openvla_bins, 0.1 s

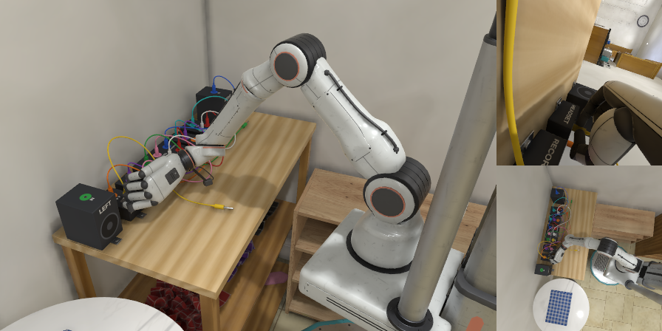R -359 89 1175, -93 23 29, -13 55 -83, 0, tips 22 53 154, 26 79 157, 9 65 89, -15 61 79, -32 59 72. Base. Camera 1620, 1 -84 -55

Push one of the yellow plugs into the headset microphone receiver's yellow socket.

128 128 128 128 128 128 0 128 128 128 128 128 128 128 128 128 128 128 128 128 128 128 128 128 128
